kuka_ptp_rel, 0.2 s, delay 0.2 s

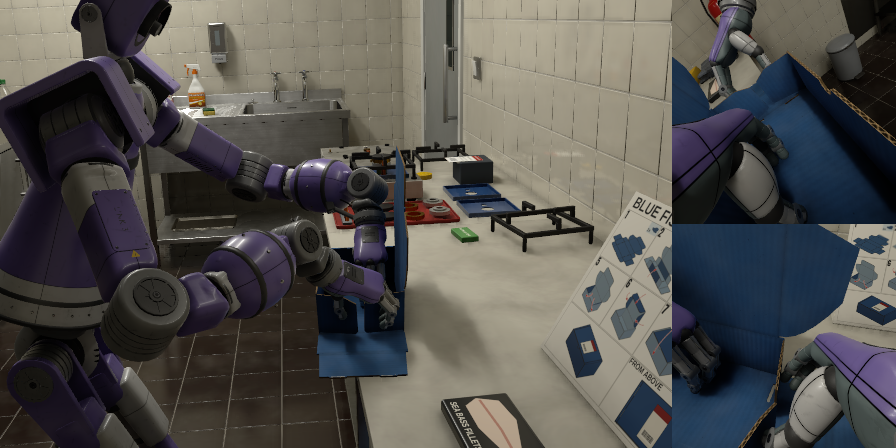R joints 39 47 -45 119 27 -56 72, 453 -99 910, 5 47 -88, 100 -10 0, 56, tips 15 12 124, 20 84 125, 4 82 125, -12 82 121. L joints 62 28 -52 79 82 -74 -63, 477 66 878, 0 0 -100, 8 100 0, 56, tips 15 -12 125, 21 -83 126, 4 -82 125, -13 -83 121. Torso joints 494. Base. Camera 334 -1279 1420, 6 96 -28, 100 -8 -4

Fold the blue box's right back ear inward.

R: PTP_REL {A1 1.61, A2 -4.06, A3 -1.62, A4 -1.17, A5 -2.68, A6 -3.80, A7 0.05}
R: GRIP(61.1)
R: SET_thumb({thumb_x 0.4, thumb_y -6.6, thumb_z 0.2})
R: SET_index({index_x 0.5, index_y 5.7, index_z 0.0})
R: SET_middle({middle_x 0.1, middle_y 4.8, middle_z 0.1})
R: SET_ring({ring_x 0.0, ring_y 6.2, ring_z 0.0})
L: GRIP(56.1)
L: SET_index({index_x 0.9, index_y 1.3, index_z -0.6})
